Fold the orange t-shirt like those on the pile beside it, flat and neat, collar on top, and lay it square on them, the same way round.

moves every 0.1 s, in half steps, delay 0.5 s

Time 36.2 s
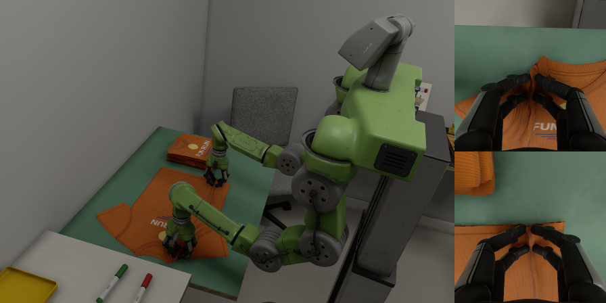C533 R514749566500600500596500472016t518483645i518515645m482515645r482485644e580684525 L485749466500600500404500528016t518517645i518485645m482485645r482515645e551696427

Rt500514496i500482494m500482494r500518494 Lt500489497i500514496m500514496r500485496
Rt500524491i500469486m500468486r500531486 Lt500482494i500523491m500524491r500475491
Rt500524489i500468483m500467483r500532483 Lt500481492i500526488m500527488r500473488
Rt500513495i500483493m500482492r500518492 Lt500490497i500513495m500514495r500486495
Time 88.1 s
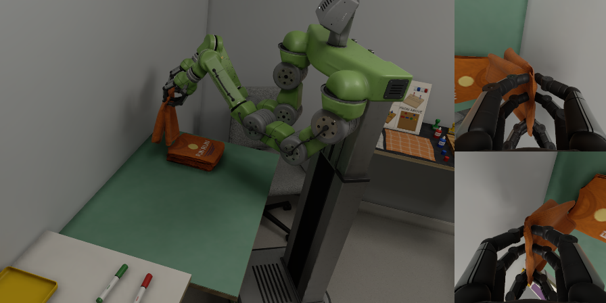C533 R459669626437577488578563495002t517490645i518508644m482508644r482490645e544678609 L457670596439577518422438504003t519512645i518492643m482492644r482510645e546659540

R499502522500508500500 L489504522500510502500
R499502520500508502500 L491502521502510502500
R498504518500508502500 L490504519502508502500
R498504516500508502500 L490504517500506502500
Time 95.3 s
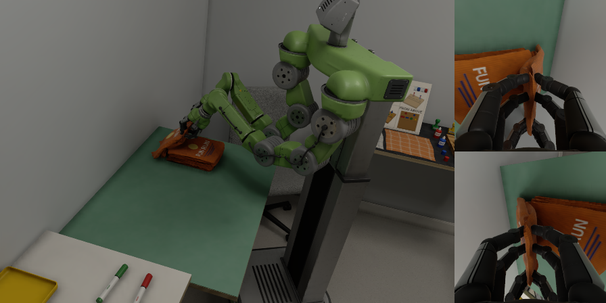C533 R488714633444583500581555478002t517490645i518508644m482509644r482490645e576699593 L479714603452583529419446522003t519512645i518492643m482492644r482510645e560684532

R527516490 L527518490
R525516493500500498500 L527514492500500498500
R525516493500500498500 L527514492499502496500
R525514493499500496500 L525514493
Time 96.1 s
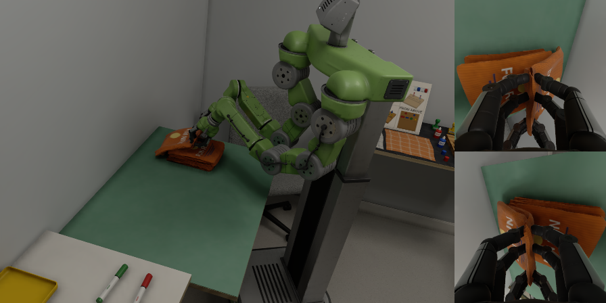C533 R498721630447585499583551478002t517490645i518508644m482509645r482490645e584699585 L490721601456585528416450522003t519511645i518492643m482492644r482510645e567689528

R523510493 L523512493
R523510493500500498500 L523510493500502498500
R521510493500500498500 L521512493
R521510493 L519510493500500498500
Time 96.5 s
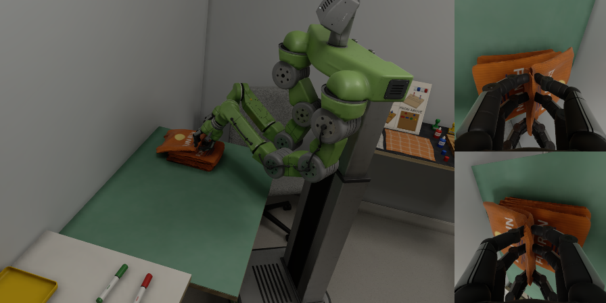C533 R503725629449586498584549477002t517490645i518508644m482509645r482490645e588699582 L495725599458587527415452522003t519511645i518492644m482492644r482510645e570691526

R519510493500500498500 L521510493498500496500
R519510493 L521508493
R519508493500500498500 L519508493
R520506495 L517508494500500498500
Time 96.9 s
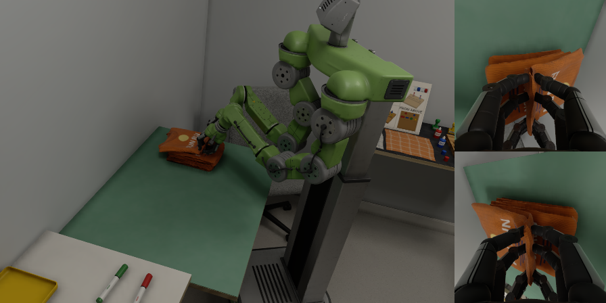C533 R507727628451587498585547477002t517490645i518508644m482509645r482490645e591699579 L499727598459587527415453523003t519511645i518492644m482492644r482510645e573693524

R518506496500500498500 L517506494
R515508494 L515506494
R509504495 L510504497500502498500
hold
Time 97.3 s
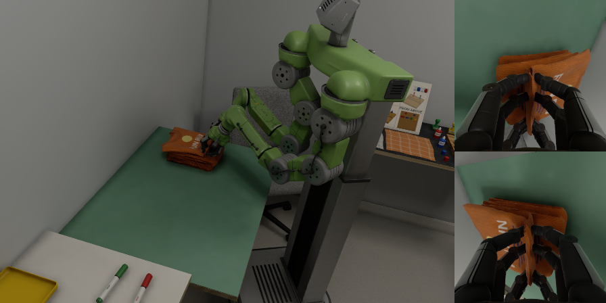C533 R511730626452588498586546477002t517490645i518508644m482509645r482490645e593698575 L504730597460588526414454523004t519511645i518492644m482492644r482510645e575695522

L502500498
R502500500
hold
L502498498500500500500
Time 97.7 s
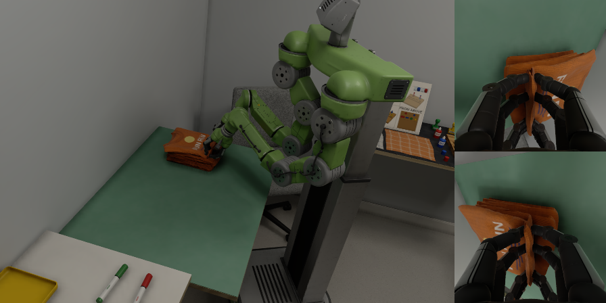C533 R514731626452588497586546477002t517490645i518508644m482509645r482490645e594697573 L506731596461588526414455523004t519511645i518492644m482492644r482510645e576695521

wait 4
R506502497500502498500 L508500497500500498500
R512502496 L512502496
R514502496498500498500m500462473 L514502496
R515502494 L515500494
R515502494 L515502494
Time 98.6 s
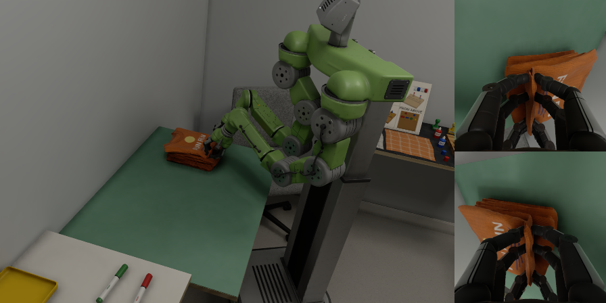C533 R514731626453588497586546477002t517490645i518508644m482509645r482490645e594697573 L506731596461588526414455523004t519511645i518492644m482492644r482510645e576695521

R515500494 L516502496
R514500496 L514502496
R512502496 L512502496
Re501512496 L508502497
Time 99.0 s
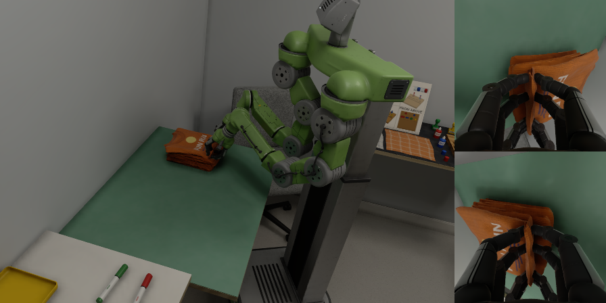C533 R517732625454589497586544476002t517490645i518508644m482509645r482490645e595697571 L509732595462589526413456523004t519511645i518492644m482492644r482510645e578696520

R504500498 L506502497
hold
hold
R502500500t501527484m500463474r500538474 Lm500535476r500461473
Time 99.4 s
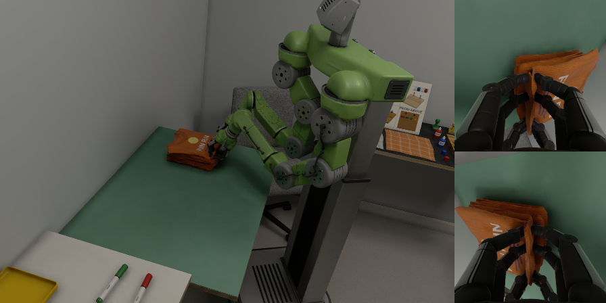C533 R519732624454588497586544477002t517490645i518508644m482509645r482490645e596696569 L511732595462589526413456523004t519511645i518492644m482492644r482510645e579697519

R504500499t501520489i500473484m500471483r500529483 Lt500479489i500527484m500527484r500470482
Rt501505498i500492497m500491496r500510496 Lt500493497i500508497m500508497r500489495
Rt501494501i500507502m500506501r500495501 L504500498t499504501i500493502m500493502r500505501
Rt501493502i500510503m500508502r500493502 Lt499505501i500491502m500491502r500507501
Rt501493502i500510503m500509502r500492502 Lt499505501i500491502m500490502r500507501
Rt501495501i500507501m500507501r500493501 Lt500505501i500492502m500493502r500507501
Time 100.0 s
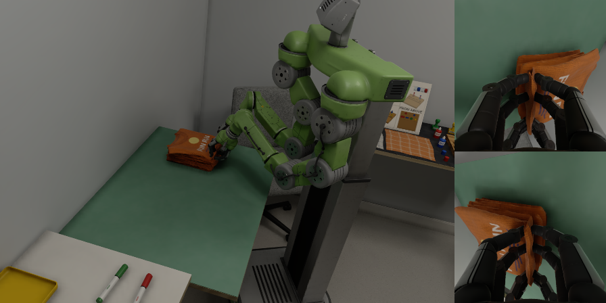C533 R520732624454589497586544477002t517490645i518508644m482509645r482490645e596697569 L512732595462589526413456523004t519512645i518492644m482492644r482510645e580697518

R502498498t500496500i500504500 Lt500504501i500495501m500495501
R504498498t500499500m500501500r500498500 L504498499t500503500i500498500
R506498497t500496500i500504500m500504500r500496500 Lt500504500i500497500m500496500r500504500e502494500
R506498497t500498500i500503500m500502500r500498500e500506500 L506498497500500498500t500502500i500499500m500499500r500502500e502492500
